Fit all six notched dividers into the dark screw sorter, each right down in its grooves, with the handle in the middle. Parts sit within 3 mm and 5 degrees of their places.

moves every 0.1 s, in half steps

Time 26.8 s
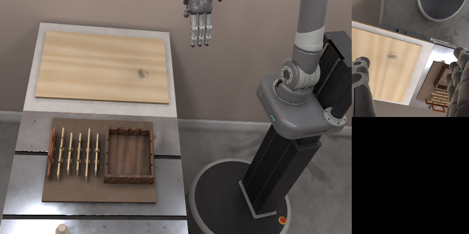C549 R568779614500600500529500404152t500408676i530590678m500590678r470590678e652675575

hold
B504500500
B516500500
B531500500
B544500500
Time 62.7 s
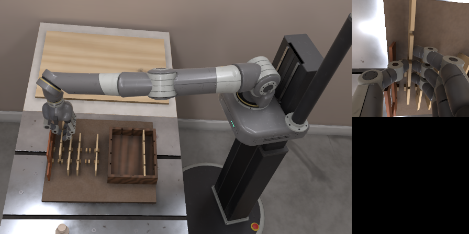C549 R446855522509600500599491507000t500487675i530510678m500510678r470510678e535761510

R508442498500488500500
R516448495502476499500
R525462492502464499500
R535480489500450500500
R542492489500440500500
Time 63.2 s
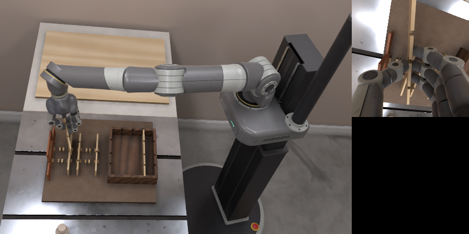C549 R452844521508600503593492535000t500487675i530510678m500510678r470510678e540748502

R545498490502436499500
R544498488502434499500
R545498485502434499500
R546498487502434499500
R547498489501434497500
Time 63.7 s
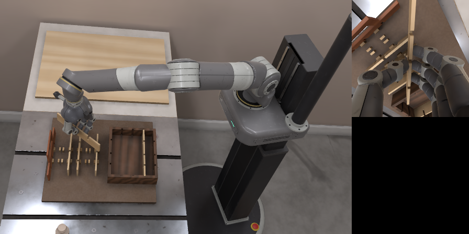C549 R464843517504600508555491583000t500487675i530510678m500510678r470510678e549733494

R545500490501434497500
R544500488500436500500
R546500487500436500500
R546498487502434499500
R545498490502434499500
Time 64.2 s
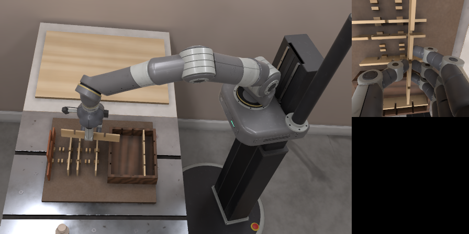C549 R476843514499600509494491599000t500487675i530510678m500510678r470510678e557718494

R544500488499436498500
R545500490499436498500
R545498490500436500500
R545498490500434500500
R544500488501436497500
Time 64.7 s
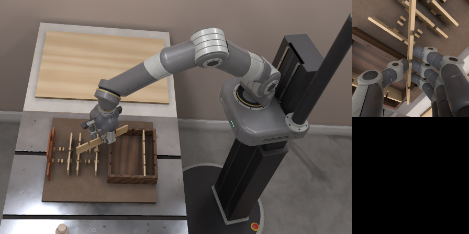C549 R489843511494600507436491576000t500487675i530510678m500510678r470510678e564706501

R545500490501436497500
R545500490499436498500
R545498490499436498500
R543500491500436500500
R540504488500440500500
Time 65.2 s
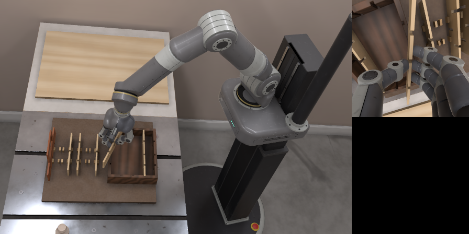C549 R501843508491600503403491524000t500487675i530510678m500510678r470510678e568697510

R533506490499452498500
R526508494499464498500
R515508498499478498500
R508506498499490498500
R502504499
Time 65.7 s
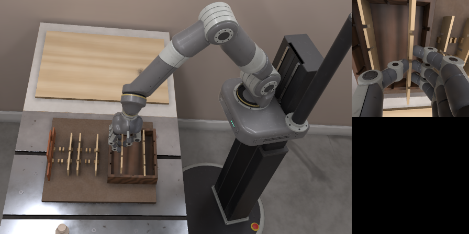C549 R507845506491600500401491494000t500487675i530510678m500510678r470510678e568695515

R500502500500500500500
hold
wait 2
R502504499501500502500
R502508499
R502510499
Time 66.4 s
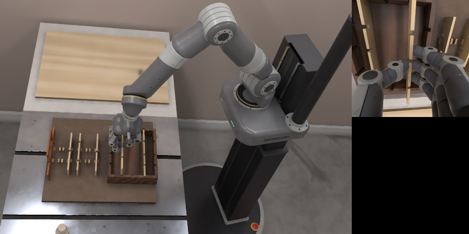C549 R507847506491600500401491494000t500487675i530510678m500510678r470510678e568696514

R502510499
R501510502
R501510502
R500512500
R500512500
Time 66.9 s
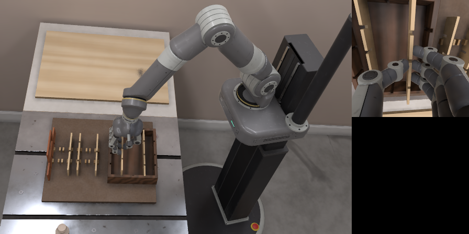C549 R507850506491600500401491494000t500487675i530510678m500510678r470510678e566697513

R500510500
R500508500
R500510500
R500510500
R500510500
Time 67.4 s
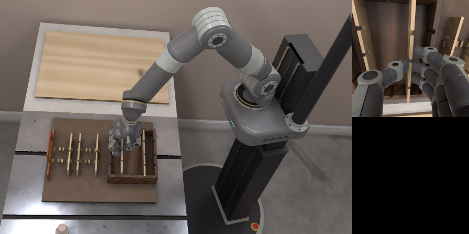C549 R507852506491600500401491494000t500487675i530510678m500510678r470510678e564699513

R501510502
R501510502
R500510500
R500510500
R500510500
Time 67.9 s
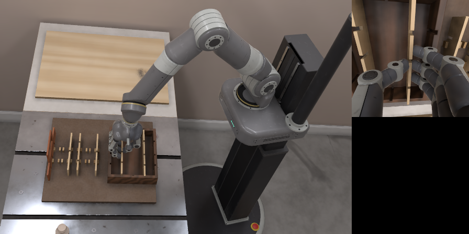C549 R507856506491600500401491494000t500487675i530510678m500510678r470510678e563701513

R500512500
R500512500
R500510500
R500508500
hold
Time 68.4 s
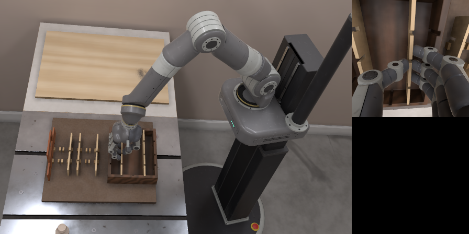C549 R507859506491600500401491494000t500487675i530510678m500510678r470510678e561703512

hold
R500502500t500518491i500490496m500489495r500490495
Rt500506498i500497499m500496499r500496499
Rt500499500i500501500m500501500r500501500
Rt500498500i500502500m500502500r500502500
Rt500497500i500503500m500503500r500503500
Rt500497500i500503500m500503500r500503500
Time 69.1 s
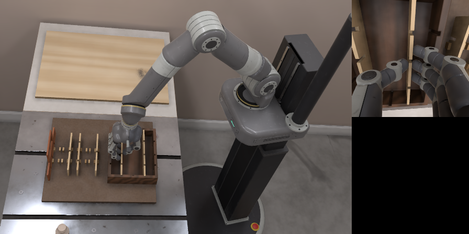C549 R507859506491600500401491494004t500484676i530512678m500512678r470512678e561703512

Rr500503500
Rt500499500i500503500m500503500
Rr500502500
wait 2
Rt500499500
hold
R500496500
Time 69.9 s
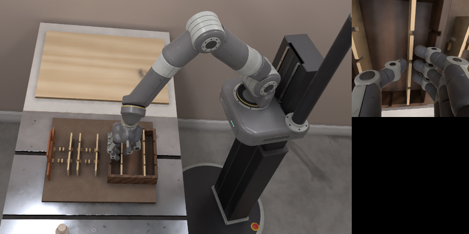C549 R507859506491600500401491494011t500482676i530516678m500516679r470516678e561703512

R500492500
R502486499
R500478500
R488470500
R471470498
